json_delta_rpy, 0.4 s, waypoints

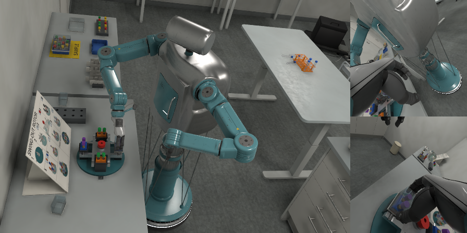R 390 76 118, 0 -1 -100, 33 94 -1, 58, tips 15 9 124, 21 82 125, 4 82 124. L 241 276 203, 0 0 -100, 36 93 0, 53, tips 15 -13 124, 21 -81 125, 4 -81 125. Base. Camera 894 1137 1329, -46 -61 -64, -87 47 18

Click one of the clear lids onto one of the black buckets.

{"right": {"position": {"x": -0.1, "y": -1.7, "z": 13.0}, "rotation": {"roll": 0.1, "pitch": 0.1, "yaw": 0.0}, "grip": 0.69, "thumb": {"thumb_x": -0.1, "thumb_y": -4.6, "thumb_z": 0.0}, "index": {"index_x": 0.0, "index_y": 6.3, "index_z": 0.0}, "middle": {"middle_x": 0.0, "middle_y": 7.3, "middle_z": 0.0}}, "left": {"position": {"x": -0.2, "y": -0.6, "z": 0.4}, "thumb": {"thumb_x": -0.2, "thumb_y": 0.4, "thumb_z": 0.0}, "index": {"index_x": 0.0, "index_y": -0.4, "index_z": 0.0}, "middle": {"middle_x": 0.0, "middle_y": -0.6, "middle_z": 0.0}}, "base": {"forward": 0.0, "left": -0.2, "turn_left": 0.0}}
